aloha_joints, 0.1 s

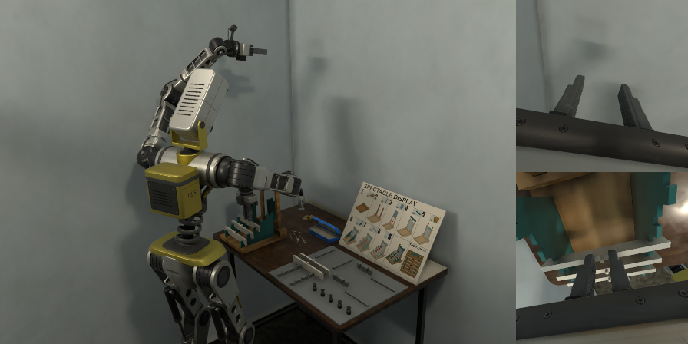R joints 64 11 -88 87 65 -86 100, 399 18 116, 0 0 -100, -38 -92 0, 20. L joints 135 12 -74 60 -105 64 37, 539 -8 848, 90 -39 -17, -39 -92 0, 48. Torso joints 455. Base. Camera -1162 -1115 1018, 78 53 -33, 55 -84 -6
[2.364, 0.211, -1.297, 1.053, -1.834, 1.121, 0.644, 0.44, 1.120, 0.185, -1.530, 1.527, 1.129, -1.508, 1.738, 0.18, 0.455, 0.000, 0.000, 0.000]

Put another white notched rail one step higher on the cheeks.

[2.365, 0.210, -1.297, 1.052, -1.834, 1.121, 0.644, 0.44, 1.148, 0.204, -1.501, 1.581, 1.156, -1.554, 1.757, 0.18, 0.455, 0.000, 0.000, 0.000]
